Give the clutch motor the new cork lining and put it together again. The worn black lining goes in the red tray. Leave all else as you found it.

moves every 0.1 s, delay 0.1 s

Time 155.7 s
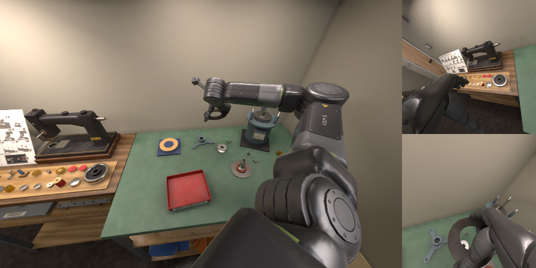C541 R514596397481596523565495576096t515482619i521604625m504600625r488597621l473597606e582548340 L380559300500600500570500428096t515512623i521394624m504394625r487393622l472396602e379532208 E456540

R471523450497500497500
R472524450497500497500e470489515
R473524451497500497500e464490516
R473525451496500497500e458492516
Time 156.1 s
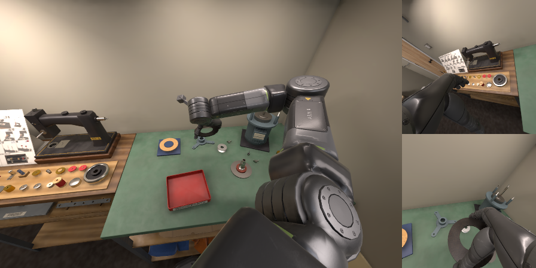C541 R502607375486597519565495576096t515482619i521604625m504600625r488597621l473597606e569544347 L380559300500600500570500428096t515512623i521394624m504394625r487393622l472396602e379532208 E456540

R473527452496500497500e453496516
R474529454497500497500e448501514
R474530455497500498500
R475534456497500498500
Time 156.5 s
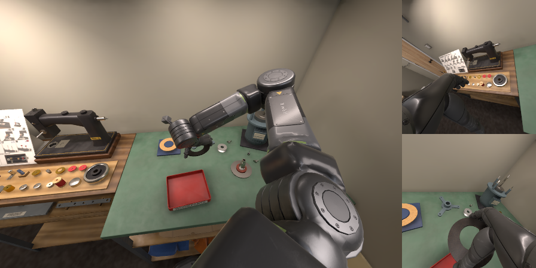C541 R492618357490598515565495576096t515482619i521604625m504600625r488597621l473597606e549544352 L380558300500600500570500428096t515512623i521394624m504394625r487393622l472396602e380531208 E456540

R476536457496500497500
R478540460497500497500
R482541467497500498500
R486542474497500498500
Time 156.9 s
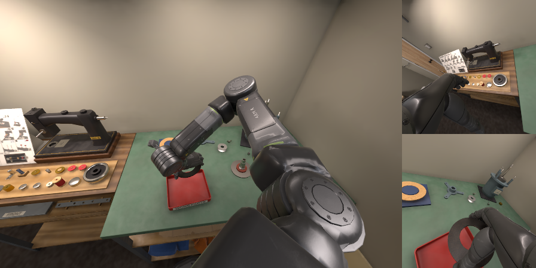C541 R485632343493599512565496576096t515482619i521604625m504600625r488597621l473597606e532550354 L381558300500600500570500428096t515512623i521394624m504394625r487393622l472396602e380531208 E456540

R491537483497500498500
R496528491
R499517496
R501507499
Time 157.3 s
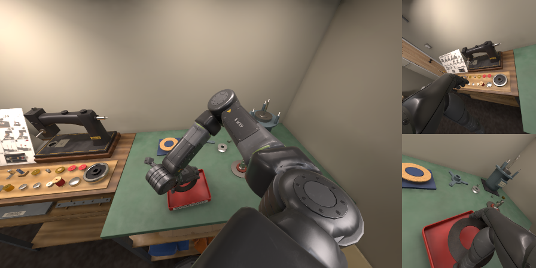C541 R482646337496600509565496576096t515482619i521604625m504600625r488597621l473597606e521560352 L381558300500600500570500428096t515512623i521394624m504394625r487393622l472396602e380531208 E456540

hold
hold
R500499499
R500499498
R502502494
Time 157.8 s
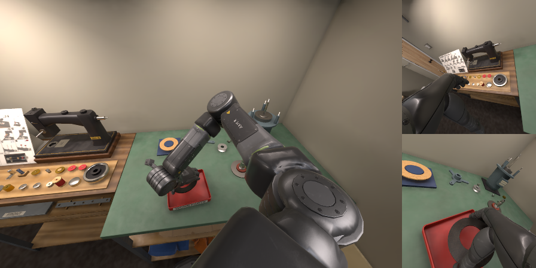C541 R482647337495600509565496576096t515482619i521604625m504600625r488597621l473597606e520561352 L381558300500600500570500428096t515512623i521394624m504394625r487393622l472396602e380531208 E456540

R504506490500499500500
R504511491
R502515495
R501517498
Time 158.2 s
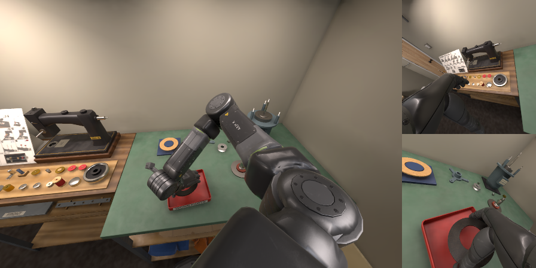C541 R482649334495600509565497576096t515482619i521604625m504600625r488597621l473597606e519563352 L381558300500600500570500428096t515512623i521394624m504394625r487393622l472396602e380531208 E456540

R501516499
R501513500
R500510500
R500505500
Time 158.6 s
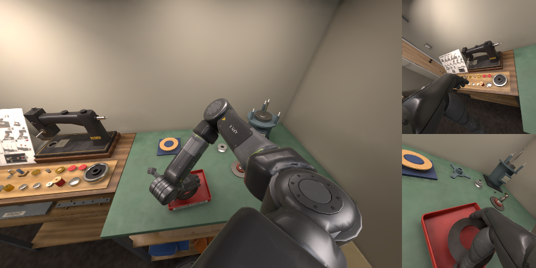C541 R483656334495600509565496576096t515482619i521604625m504600625r488597621l473597606e517567351 L381558300500600500570500428096t515512623i521394624m504394625r487393622l472396602e380531208 E456540

R501502499
hold
hold
hold
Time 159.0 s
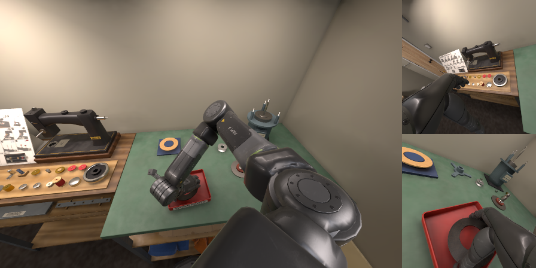C541 R483658334495600509565496576096t515482619i521604625m504600625r488597621l473597606e517568351 L381558300500600500570500428096t515512623i521394624m504394625r487393622l472396602e380531208 E456540

hold
hold
R501499500
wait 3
Rt500502500i499499500
Rt499500500i500501500m500499500l500501500
Rt500499500m500501500r500501500
Rt500498499i500502499m500502500r500502500l500502499
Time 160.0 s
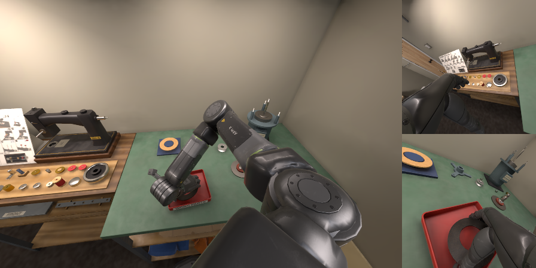C541 R483658334495600509565496576096t515480619i521604625m504600625r488597621l472597606e517568351 L381558300500600500570500428096t515512623i521394624m504394625r487393622l472396602e380531208 E456540

Rt500498499i500503499m500503500r500503500l500502499
Rt499498498i500504498m500504500r500504500l500503499
Rt500494496i500513493m500511496r500511499l500508496
Rt497496497i500511494m500513494r500515496l500512492
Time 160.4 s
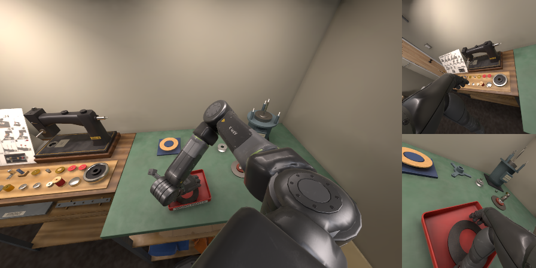C541 R483658334495600509565496576096t515478617i521605624m504604625r488601621l472600605e517568351 L381558300500600500570500428096t515512623i521394624m504394625r487393622l472396602e380531208 E456540

Rt500499499i500509495r500514495
Rt502503502i500505496l500507495
R501494499t502504503i500504497e499494500
R501485499t501502502i500504497l499504497
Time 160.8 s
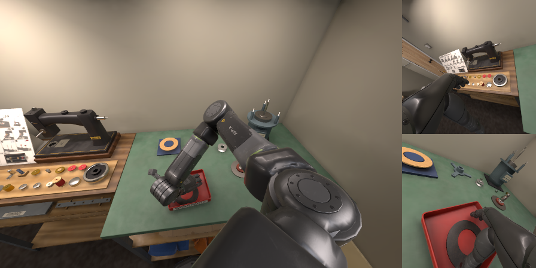C541 R483658334495600509565496576096t515476616i521612622m504616620r488616617l473608599e517568351 L381558300500600500570500428096t515512623i521394624m504394625r487393622l472396602e380531208 E456540

R500476500t500501500i500504497
R500472501500499500500t499501500i500504497l499504497
R497473507500496500500i500504497
R492478517500492500500i500503497
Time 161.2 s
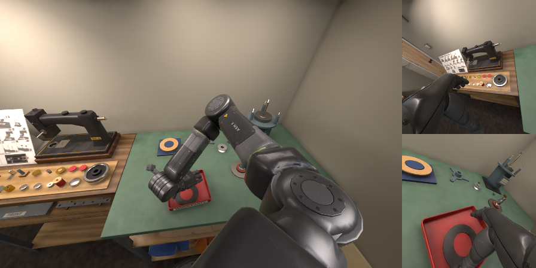C541 R482649335495600508564497577096t515478618i521612622m504616620r488617616l473611598e519564352 L380559300500600500570500428096t515512623i521394624m504394625r487393622l472396602e380532208 E456540

R486483531500487500500i500503497l499502498
R481487543501483501500i500503497
R477490551501480501500i501504497
R476493554501479501500i501504497e522492503
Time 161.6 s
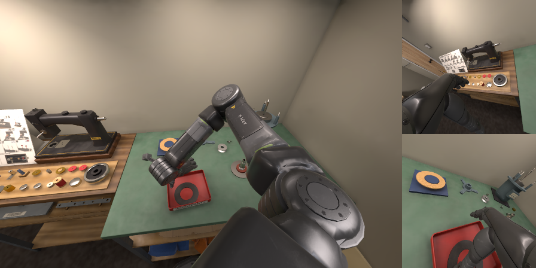C541 R476643348493599508548497588096t515479618i520611622m504616620r488617616l472611598e524556353 L380559300500600500570500428096t515512623i521394624m504394625r487393622l472396602e380532208 E456540

R476495555501480501500i501504497e519498502
R476497555501480502500i500504497
R475498556501479502500i500504497
R475500555502479502500i500504497
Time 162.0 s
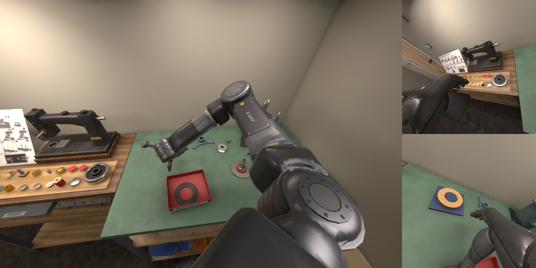C541 R466642370490599505522497597096t515479618i521612622m504616620r488617616l472610598e530554354 L380558300500600500570500428096t515512623i521394624m504394625r487393622l472396602e380532208 E456540

R475502554502479501500i500504497
R475504555501479501500i500504497
R475507553501480502500i500504497e493515499
R476510551501481502500i500504497e487520498
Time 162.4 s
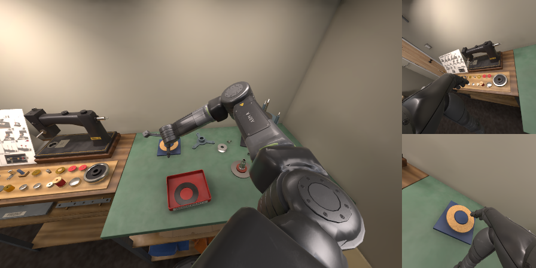C541 R456643392488599503493496600096t515479618i521612622m504616620r488617616l472610598e531554354 L381558300500600500570500428096t515512623i521394624m504394625r487393622l472396602e380532208 E456540

R481513542501483502500i500504497e482521498
R486514530501486502500i500504497
R492513517501491501500i501504497
Ri501504497
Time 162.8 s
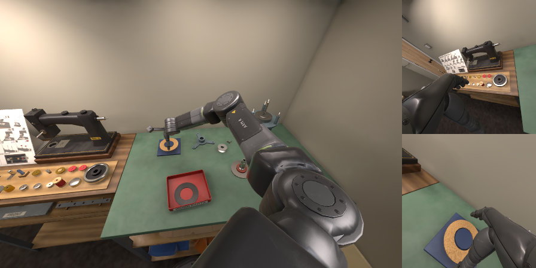C541 R449648407486599501472495596096t515479618i520612622m504616620r488617616l472610598e525561353 L381559300500600500570500428096t515512623i521394624m504394625r487393622l472396602e380532208 E456540

Ri501504497
Ri500504497
Ri500504497
Ri500504497
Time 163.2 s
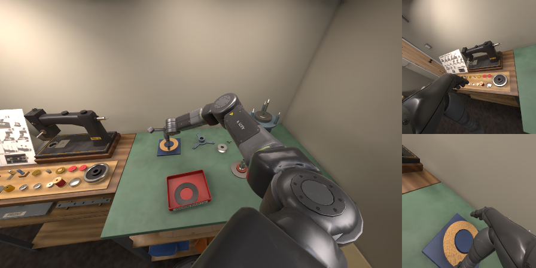C541 R448650408486599501470495595096t515479618i521612622m504616620r488617616l472611598e523563352 L381559300500600500570500428096t515512623i521394624m504394625r487393622l472396602e380532208 E456540

Ri500504497
R499499499i500503497
R499499498i500503497
Ri500503497
Ri500504497
Ri500504497
